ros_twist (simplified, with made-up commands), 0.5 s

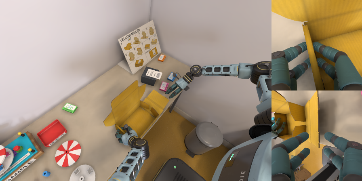R 479 -298 870, 26 68 -69, -2 -71 -70, 29, tips 19 -22 131, 19 23 131, -19 23 131, -19 -22 131. L 550 83 822, 73 -15 -67, -26 -96 -6, 4, tips 19 -2 128, 19 -22 129, -19 -13 130, -19 6 130. Base. Camera 331 249 1595, 38 -46 -80, -75 -66 3

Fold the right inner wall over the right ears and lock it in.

right_twist: {linear: {x: 0.022, y: 0.052, z: -0.042}, angular: {x: 0.00, y: 0.00, z: 0.05}}
right_gripper: {position: 0.028}
right_thumb: {thumb_x: 0.000, thumb_y: 0.000, thumb_z: 0.000}
right_index: {index_x: 0.000, index_y: 0.000, index_z: 0.000}
right_middle: {middle_x: 0.000, middle_y: 0.000, middle_z: 0.000}
right_ring: {ring_x: 0.000, ring_y: 0.000, ring_z: 0.000}
left_twist: {linear: {x: 0.001, y: 0.000, z: -0.001}, angular: {x: 0.00, y: 0.00, z: 0.00}}
left_gripper: {position: 0.000}
left_thumb: {thumb_x: 0.001, thumb_y: -0.006, thumb_z: -0.006}
left_index: {index_x: 0.000, index_y: 0.000, index_z: 0.000}
left_middle: {middle_x: 0.000, middle_y: 0.000, middle_z: 0.000}
left_ring: {ring_x: 0.000, ring_y: 0.000, ring_z: 0.000}
cmd_vel: {linear: {x: 0.000, y: 0.000}, angular: {z: 0.000}}
